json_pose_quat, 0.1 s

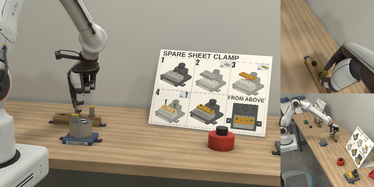R 677 19 73, 0 -1 -100, 80 59 -1, 10, tips 22 44 177, 22 90 179, 9 62 105, -14 57 94, -30 55 84. Camera -762 -576 479, 95 24 -23, 25 -97 2
{"arm": {"position": [0.677, 0.019, 0.073], "rotation": [0.000, -0.450, -0.893, 0.004], "gripper": 0.010, "thumb": [0.022, 0.044, 0.177], "index": [0.022, 0.090, 0.179], "middle": [0.009, 0.062, 0.105], "ring": [-0.014, 0.057, 0.094], "little": [-0.030, 0.055, 0.084]}}

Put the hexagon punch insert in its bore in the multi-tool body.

{"arm": {"position": [0.677, 0.018, 0.071], "rotation": [-0.002, -0.451, -0.893, 0.003], "gripper": 0.003, "thumb": [0.021, 0.049, 0.177], "index": [0.022, 0.083, 0.179], "little": [-0.030, 0.055, 0.085]}}
